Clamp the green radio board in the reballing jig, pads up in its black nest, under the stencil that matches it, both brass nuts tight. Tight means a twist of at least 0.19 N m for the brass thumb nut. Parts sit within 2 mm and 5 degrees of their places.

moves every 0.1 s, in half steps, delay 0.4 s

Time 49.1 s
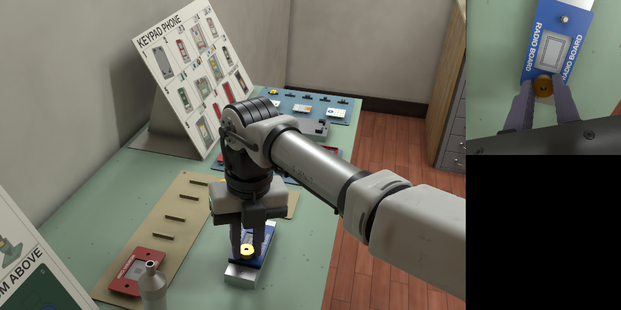C531 R503630390500600500600500499022e557568318

R500500500498618499500
R500500500501618498500e501510498
R501500498499618497490
R501500498498618499500
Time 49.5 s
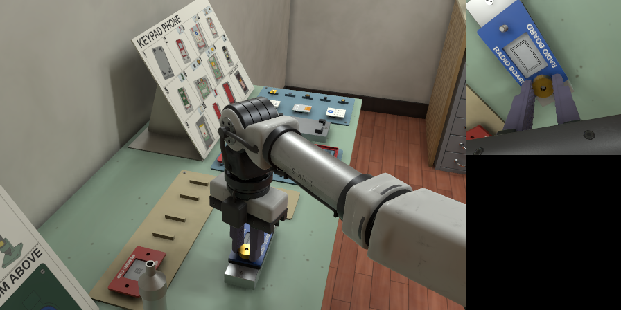C531 R503630390500600500567500426022e557569318

R500500500500616500500
R500500500500608500510
R500500500500572500508
hold
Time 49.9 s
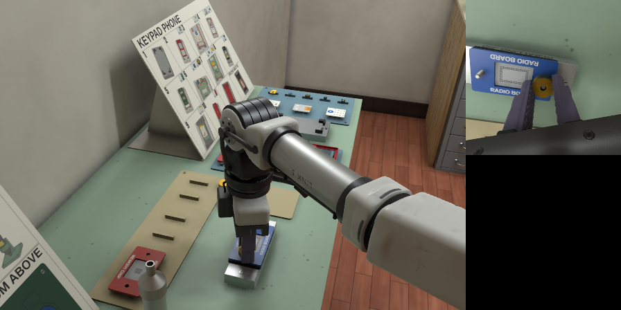C531 R503630390501600500479500402022e557571318

hold
hold
hold
R500500500500492500500
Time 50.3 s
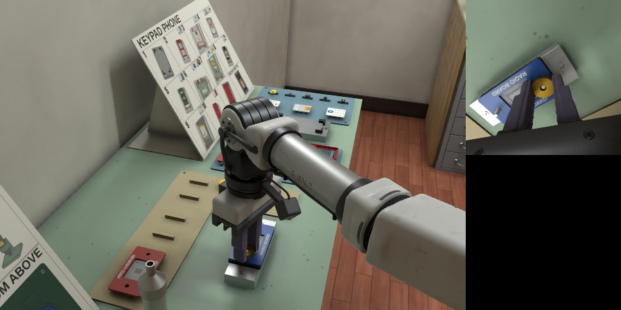C531 R503630390500600500433500426028e557571318

R500500500500454500500e500502500
R502500501500412500500
R500500500500388500500
R500500500500384500500
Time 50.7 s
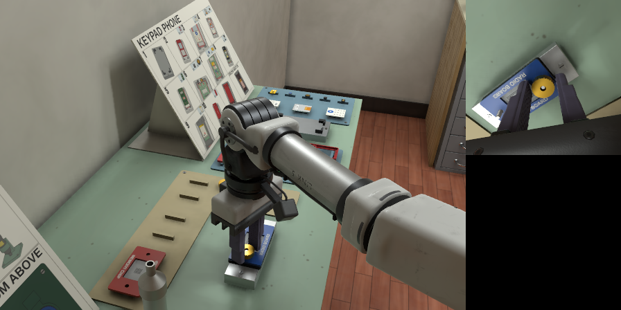C531 R503630390500600500434500425030e557571318

R500500500500382500500e500498500
R500500500500382500500
R500500500500384500500
R500500500500384500500
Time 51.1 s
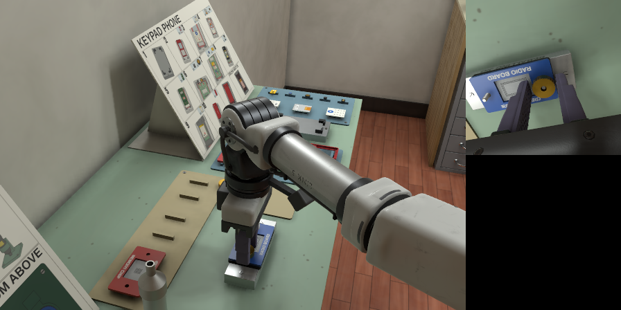C531 R503630390501600500489500401030e557570318

R500500500499382502500
R500500500499382502500
R500500500500384500500
R500500500500384500500e500498500
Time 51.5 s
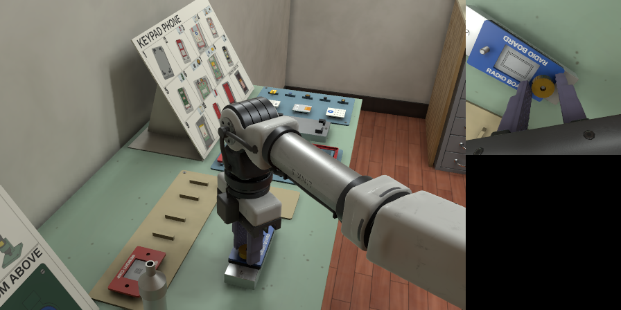C531 R503630390501600500573499432030e557569318

R500500500500382500500
R500500500500382500500
R500500500499384502500
R500500500499384502500
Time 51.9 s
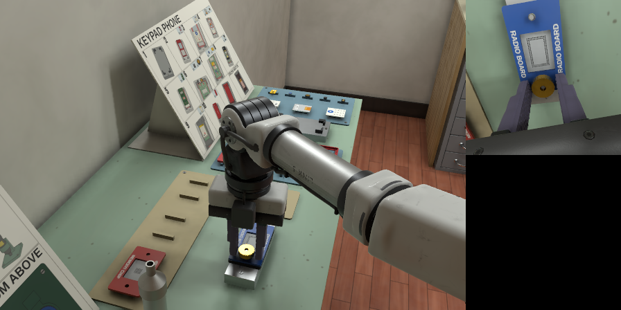C531 R503630390501600500600499498030e557567318

R500500500499382502500
R500500500500382500500
R500500500500384500500
R500500500499384502500e499494502
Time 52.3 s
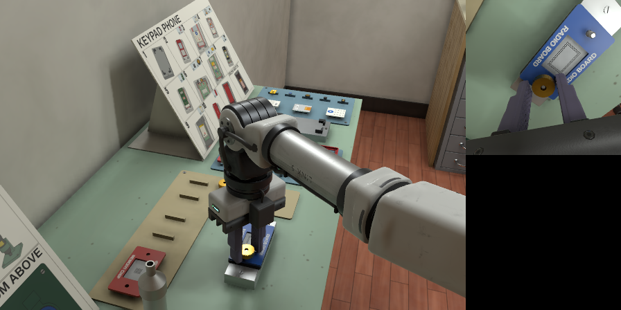C531 R503630390501600500560500580030e557565318

R500500500499382502500
R500500500500382500500
R500500500500384500500
R500500500499384502500
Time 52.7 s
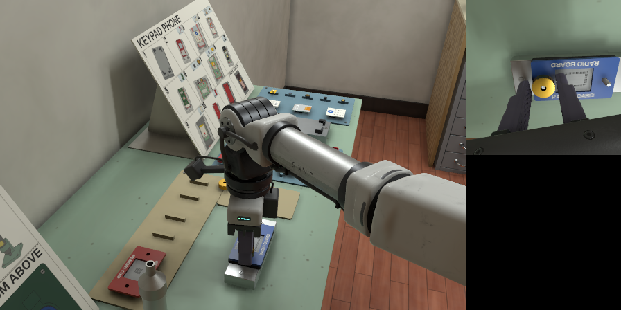C531 R503630390501600500481501598030e558563319

R502500501499384502500
R500498500500390500500
R500500500500428500500
hold
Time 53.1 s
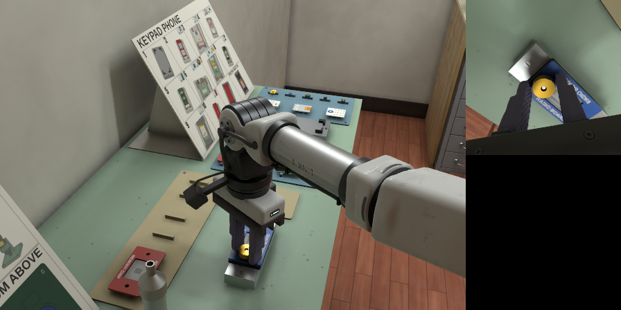C531 R503630390501600500415501552030e558560319

R500500500500496500500
R500500500500500500484
hold
hold
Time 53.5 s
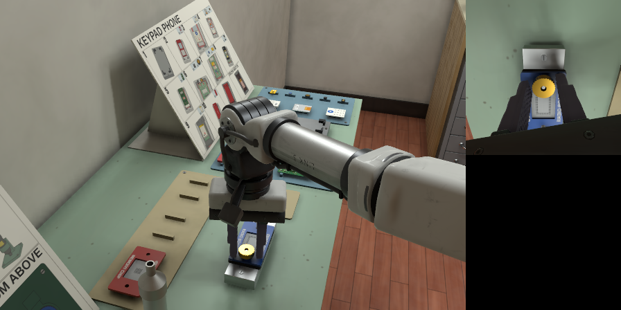C531 R503630390501600500400501502030e558558320

hold
hold
hold
hold
hold
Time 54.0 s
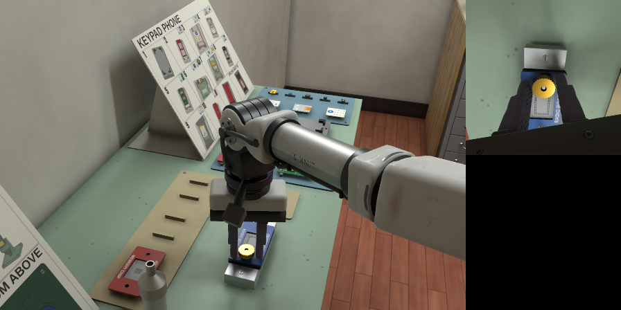C531 R503630390501600500400501502023e558558320

R500500500500546500500
R500500500500594500500
R500500500501616498500e500522494
R500500500501616498500
R502500501501616498500
R502500501500618500500
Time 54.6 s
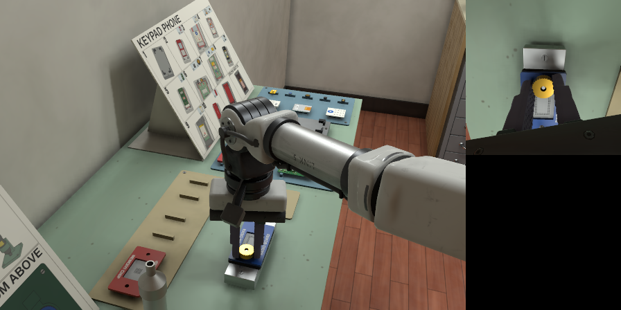C531 R503630390500600500406500533022e558559319

R502500501500618500500
R502500501501618498500
R502500501499616497500
R503500499499616497500e498516499
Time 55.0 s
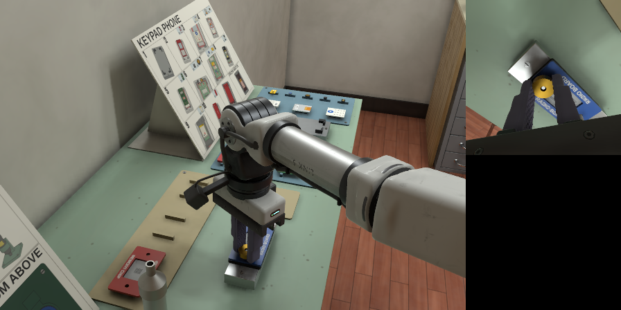C531 R503630390500600500461500592022e558562319

R503500499501618498500
R501500498501618498500
R501500498501618498500
R501500498501616498500
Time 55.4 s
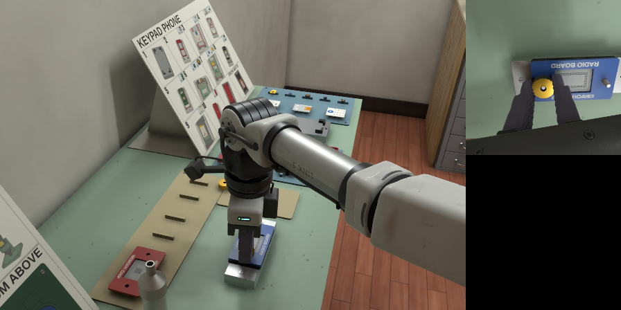C531 R503630390501600500541500591022e558565319

R501500498501616498500
R501500498501616498500
R501500498499618497500
R501500498498618499500
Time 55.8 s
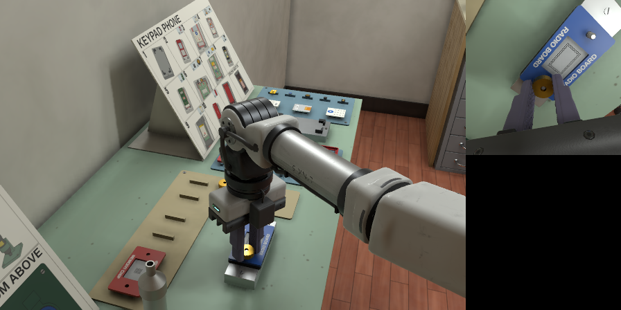C531 R503630390500600500592500539022e558567318

R501500498498618499500
R501500498498616499500e497514501
R501500498498616499500
R501500498499616497500
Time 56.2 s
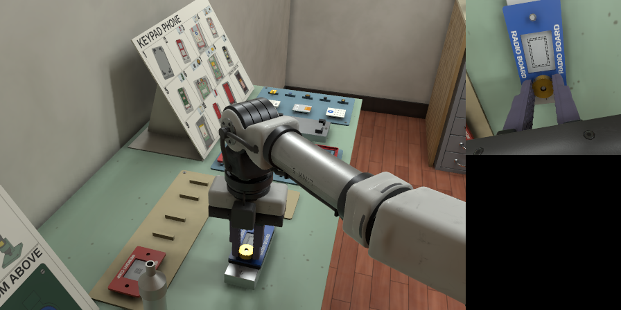C531 R503630390500600500591500458022e558569318

R501500498499618497500
R500500500498618499500
R500500500500618500500
R500500500500610500510
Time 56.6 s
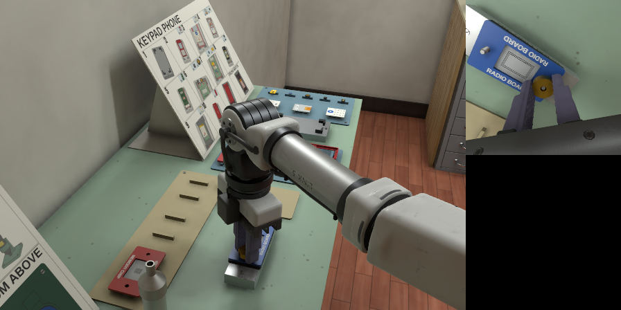C531 R503630390500600500531500405022e557571318

R500500500500570500508
R500500500500528500500
hold
hold
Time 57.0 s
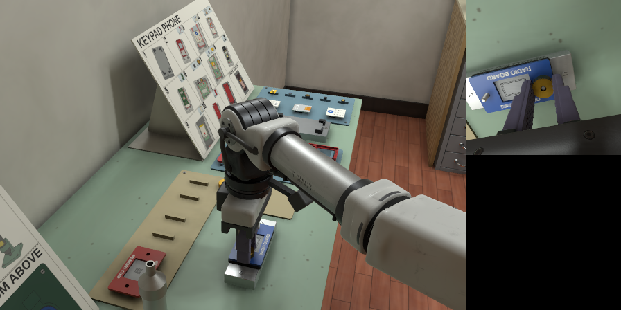C531 R503630390501600500450500413022e557571318

hold
R500500500500492500500
R500500500500454500500
R500500500500412500500e500502500
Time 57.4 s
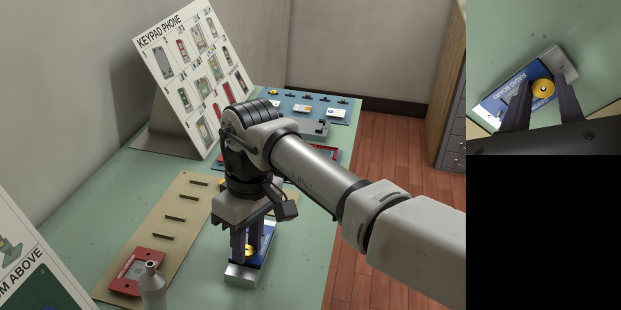C531 R503630390500600500433500426030e557571318

R500500500500388500500
R500500500500384500500
R500500500500382500500
R500500500500382500500
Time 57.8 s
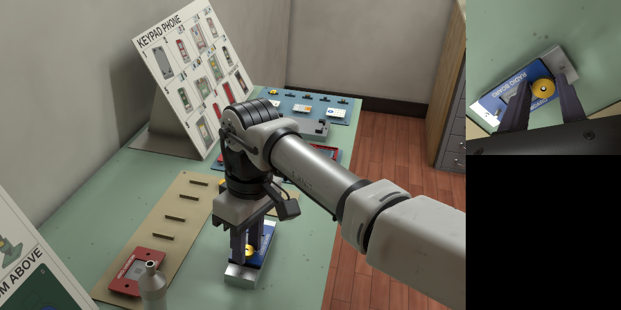C531 R503630390501600500450500414030e557571318

R500500500500382500500
R500500500499384502500
R500500500499384502500
R500500500500382500500e500498500
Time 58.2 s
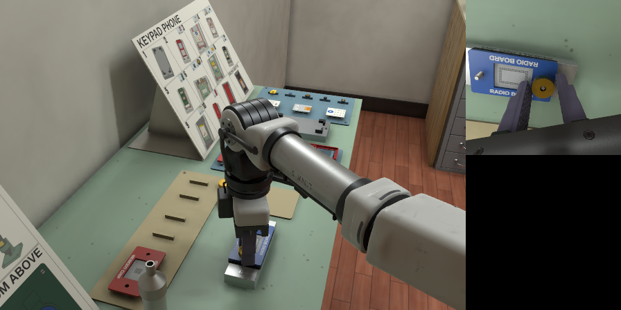C531 R503630390501600500530500405030e557570318

R500500500500382500500
R500500500500384500500
R500500500499384502500
R500500500499382502500
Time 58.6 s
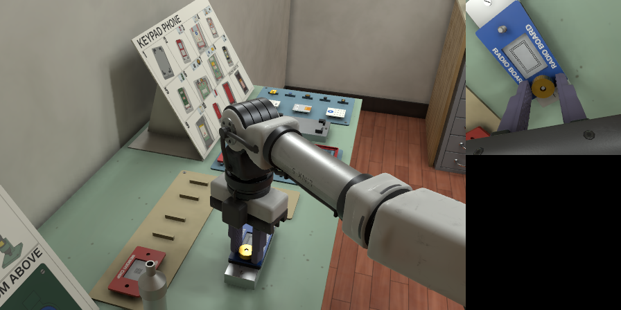C531 R503630390500600500591500458030e557568318

R500500500500382500500
R500500500502384501500
R500500500499384502500
R500500500499382502500e499496502
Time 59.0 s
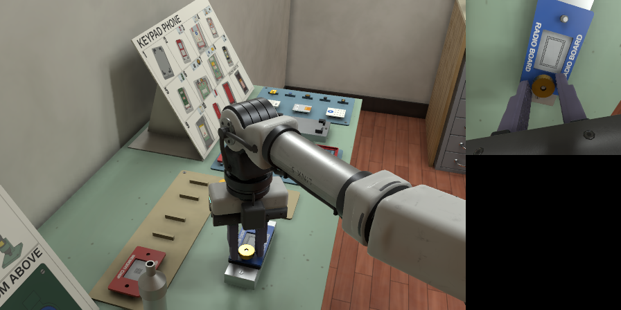C531 R503630390500600499592500539030e557567318

R500500500500382500500
R500500500500384500500
R500500500500384500500
R499500502499384502500
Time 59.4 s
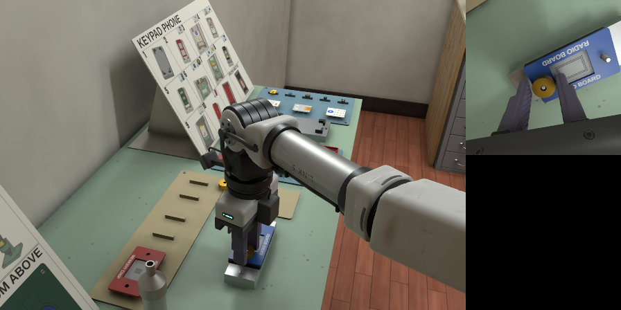C531 R503630390501600499533500595030e557565319

R500500500499382502500
R502500501500382500500
R500500500500382500500
R500498500500392500500
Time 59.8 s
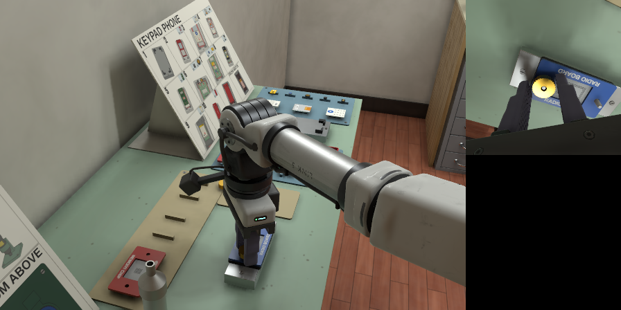C531 R503630390501600500452500588030e558562319

R500498500499430502500
R500500500500472500500
hold
R500500500500500500484
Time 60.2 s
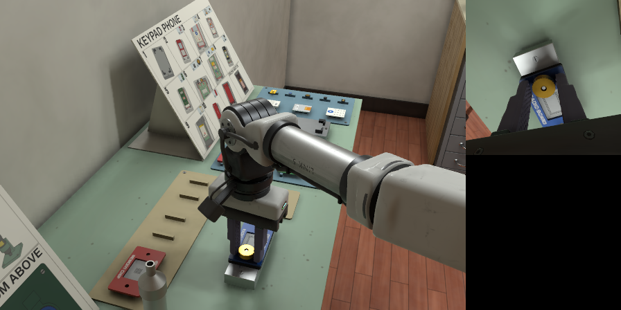C531 R503630390501600500403501523030e558559320

hold
hold
hold
hold
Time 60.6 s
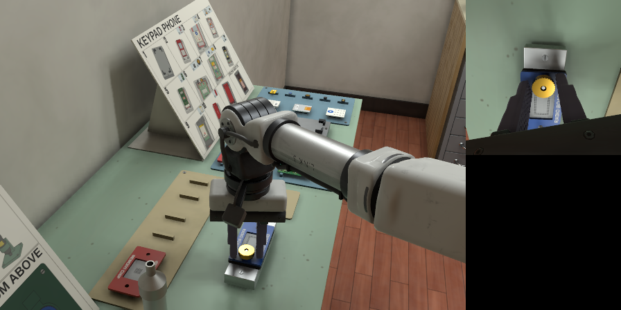C531 R503630390501600500400501502030e558558320

hold
hold
hold
R500500500500546500500
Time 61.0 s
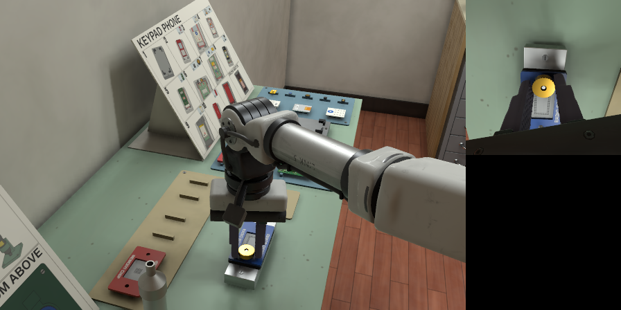C531 R503630390500600500400500502023e558558320

R500500500500590500500e499520496
R500500500501612498500
R500500500501612498500
R500500500500612500500
R500500500500612500500
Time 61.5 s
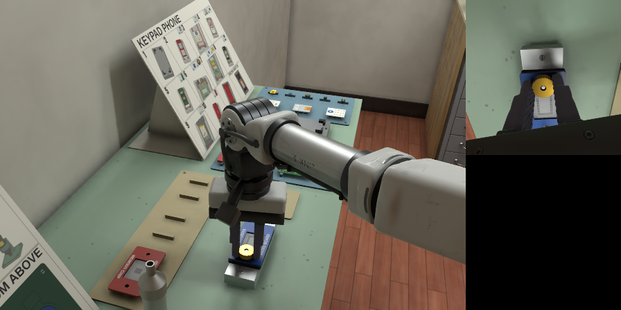C531 R503630390500600500405500532022e558560319

R500500500500614500500
R500500500500614500500
R500500500500614500500
R500500500498612499500
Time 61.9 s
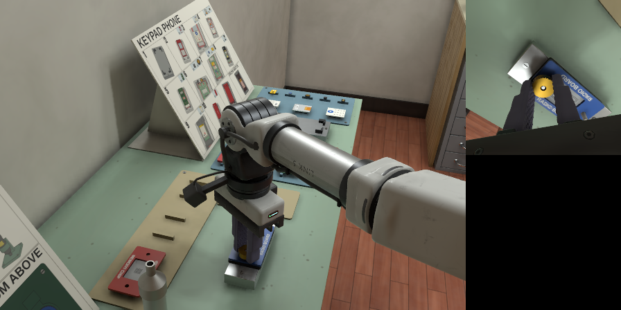C531 R503630390501600500457500590022e558563319

R500500500499612497500e499518497
R500500500501614498500
R500500500500614500500
R500500500500614500500
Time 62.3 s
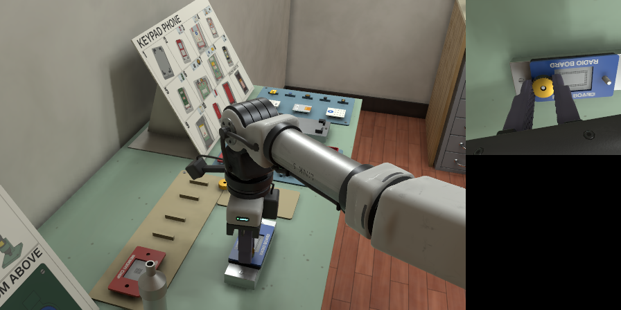C531 R503630390500600500536500593022e558565318

R500500500501612498500
R500500500501612498500
R500500500501614498500
R500500500501614498500
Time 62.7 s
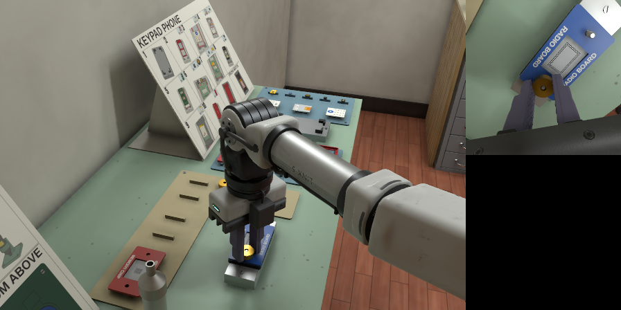C531 R503630390500600500596500529022e557567318

R500502500499614497500
R500502500498610499500
R500500500500490500500
hold
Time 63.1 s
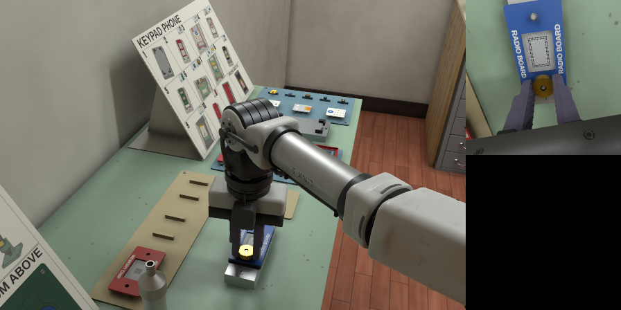C531 R503630390500600500592500461022e558569318

hold
R500500500500500500500
hold
hold
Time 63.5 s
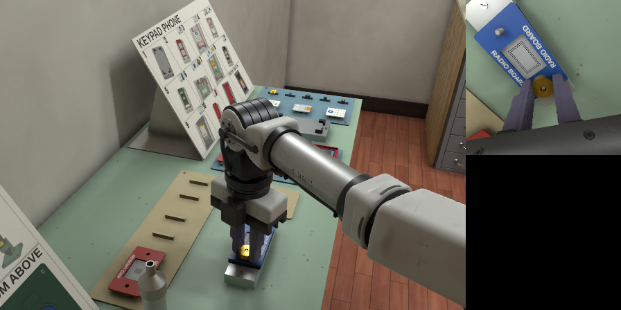C531 R503630390501600500585500447022e557569318

R500500500500506500500
R500500500500514500500
R500500500500514500500
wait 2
R500500500500504500511
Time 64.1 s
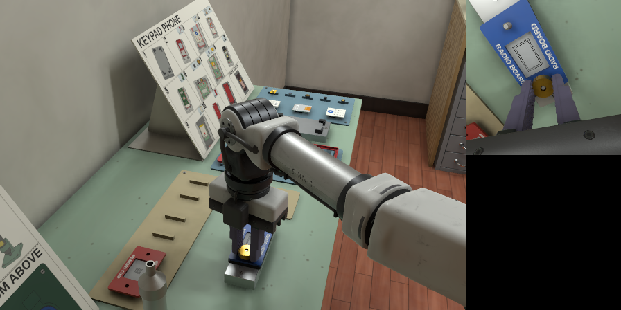C531 R503630390501600500583500444022e557569318

hold
hold
hold
hold
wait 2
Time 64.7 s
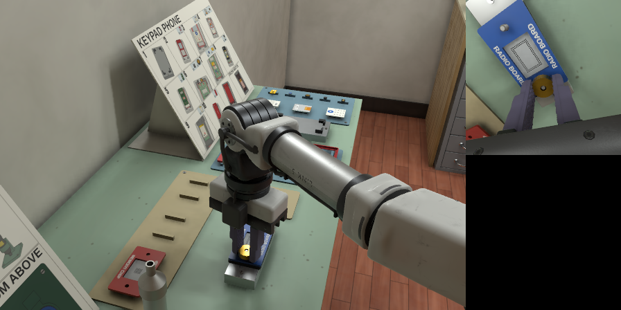C531 R503630390501600500582500442026e557569318

hold
R499480508500496500500
R497466520500486500503
R491470552500464500500
R487488582500444500507
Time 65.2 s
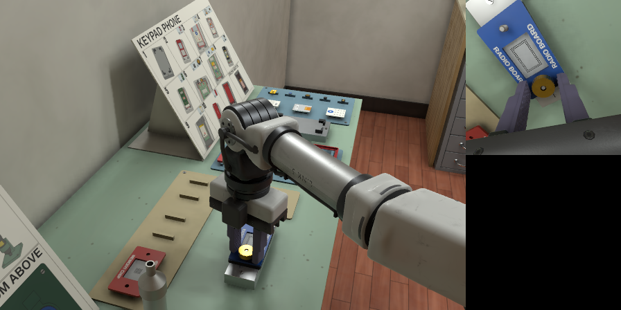C531 R503630390501600500581500441033e557569318

R484500600500434500500
R484502602500430500504
R484500602501430503500
R484500600501430503503
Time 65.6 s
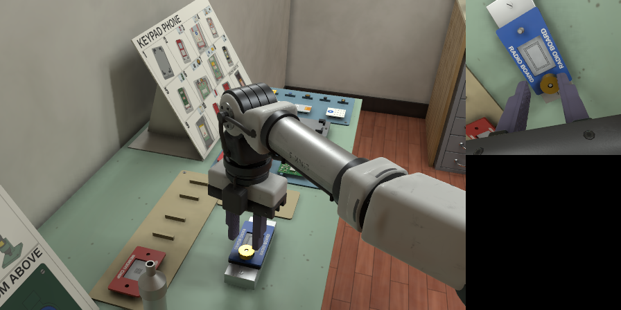C531 R501625400501600500592499462039e552565325

R484502600501430503500
R484500600500430500503
R484500600500432500500
R485502592500436500500
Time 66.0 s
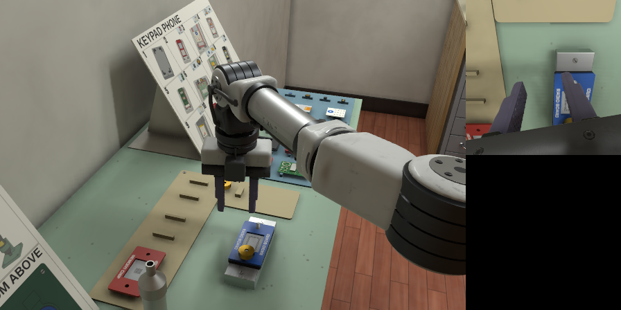C531 R498626418500600500600500504046e542564342

R490510566501454503500
R495516540501472503500
R497514516
hold
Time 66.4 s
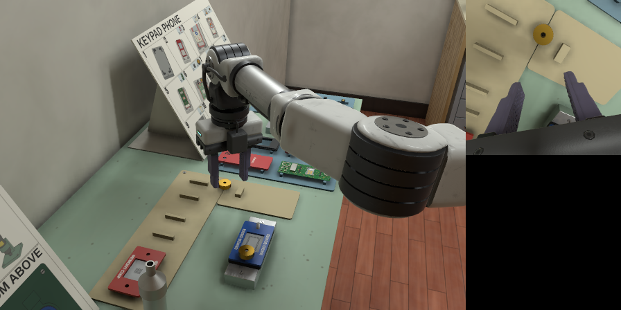C531 R495626439501600500586500551049e536564361

hold
hold
R500516500500500500488
R498530499500500500487
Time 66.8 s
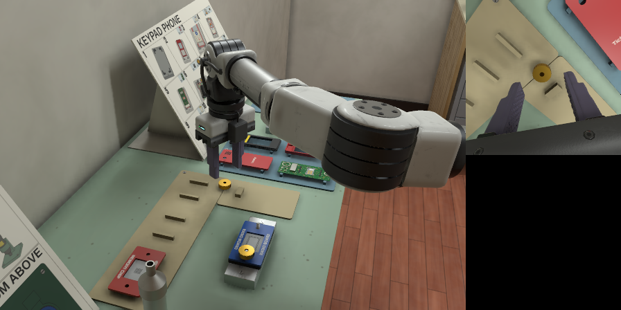C531 R494628446500600500575500566049e535565366

R499536497
R498528499
R500524500
R500520500
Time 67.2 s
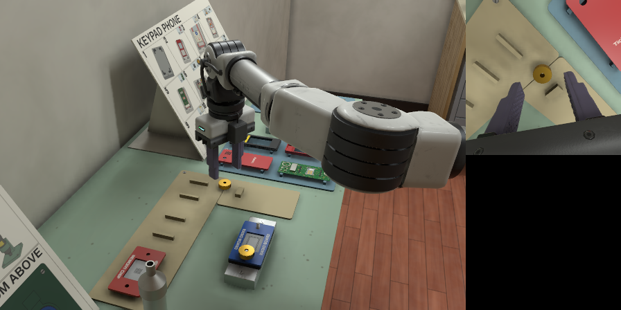C531 R494630446500600500576500566049e535566366

R500512500
R500504500
hold
hold
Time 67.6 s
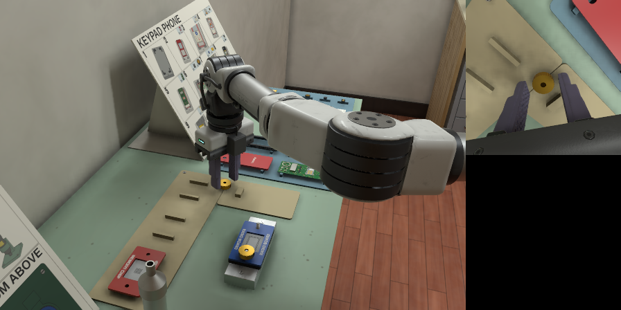C531 R494636446500600500576500565036e534569366

R500500500500500500475
hold
hold
hold
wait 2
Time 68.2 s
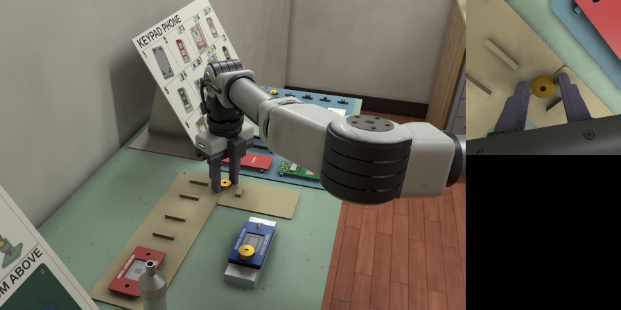C531 R494637446500600500576500565036e534569366

R500486500
R500464500
R504448489500482500500e505478485
R513448468500452500500e507478467
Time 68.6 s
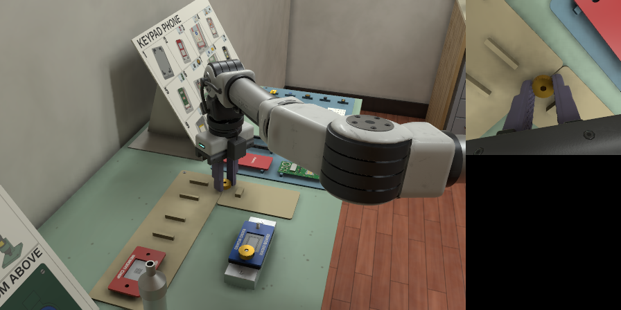C531 R494637446500600500576500565023e534569366

R517460451500424500500e514474448
R523478440500408500500
R524492436501400498500
R525494434501398498500
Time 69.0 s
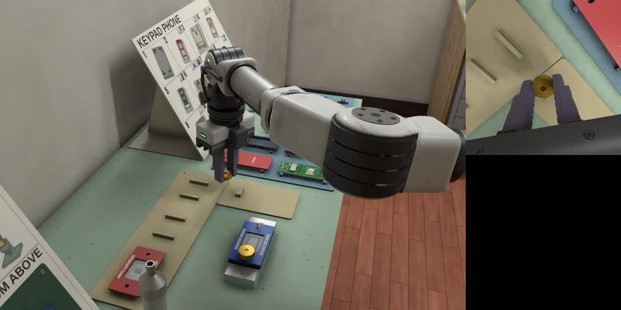C531 R495627442500600500559500580023e535565362

R525494434500398500500
R525494434500398500500
R525494434500396500500
R525494434500396500500
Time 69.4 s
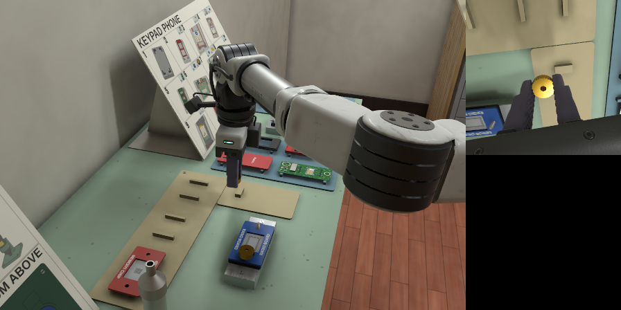C531 R500625431500600500502500600023e540560350

R524496436500400500500
R523496440501406498500
R518504453501428498500
R509516474500458500500
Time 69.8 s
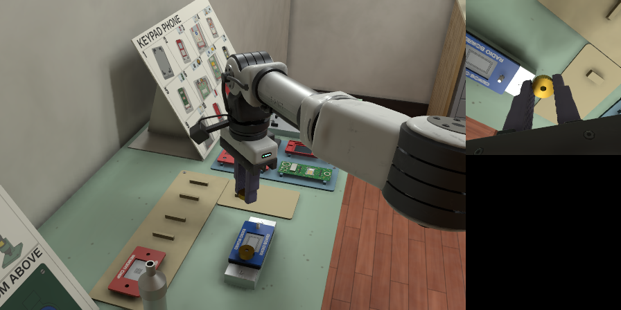C531 R505624417499600500434500575023e546555337

R503520491500482500500
R501512498
hold
hold
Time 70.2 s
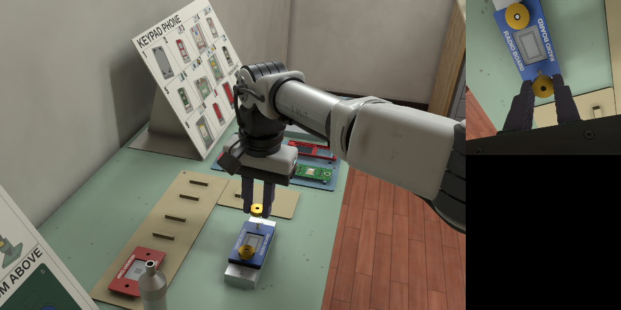C531 R508626407500600500405500532023e552551330

hold
R500502500
R500506500
R500510500
R500510500
R500510500
